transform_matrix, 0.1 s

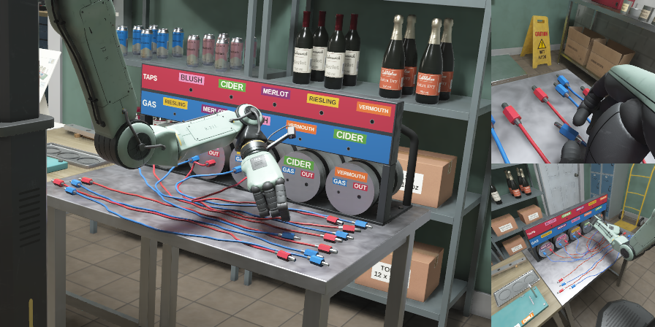R 475 -277 36, 9 -40 -91, -85 -52 14, 12, tips 22 35 129, 23 78 131, 8 52 89, -13 48 80. Base. Camera -860 -985 558, 82 51 -25, 54 -84 7
matrix: 0.526 -0.845 0.095 0.475 -0.759 -0.516 -0.397 -0.277 0.385 0.137 -0.913 0.036; gripper: 0.012; thumb: 0.022 0.035 0.129; index: 0.023 0.078 0.131; middle: 0.008 0.052 0.089; ring: -0.013 0.048 0.080
base: 0.000 0.000 0.000

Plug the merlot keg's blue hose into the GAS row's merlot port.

matrix: 0.515 -0.853 0.081 0.474 -0.766 -0.501 -0.404 -0.277 0.385 0.146 -0.911 0.032; middle: 0.008 0.053 0.089
